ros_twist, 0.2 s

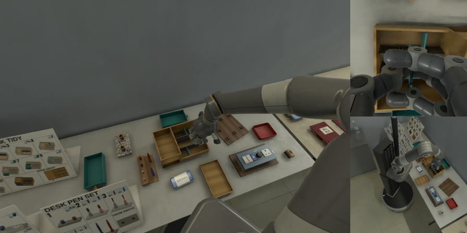R 383 343 168, -5 11 -99, -85 52 10, 0, tips 0 -8 174, 30 -18 147, 0 14 175, -30 -18 147. Base. Head 38 53. Camera -2 202 875, 47 37 -80, 61 -79 0

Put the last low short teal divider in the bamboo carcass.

twist: {linear: {x: 0.025, y: -0.019, z: -0.133}, angular: {x: -0.11, y: 0.10, z: 0.02}}
gripper: {position: 0.000}
thumb: {thumb_x: 0.000, thumb_y: 0.000, thumb_z: 0.000}
index: {index_x: 0.000, index_y: 0.000, index_z: 0.000}
middle: {middle_x: 0.000, middle_y: 0.000, middle_z: 0.000}
ring: {ring_x: 0.000, ring_y: 0.000, ring_z: 0.000}
cmd_vel: {linear: {x: 0.000, y: 0.000}, angular: {z: 0.00}}
head: {pan: 0.00, tilt: 0.00}
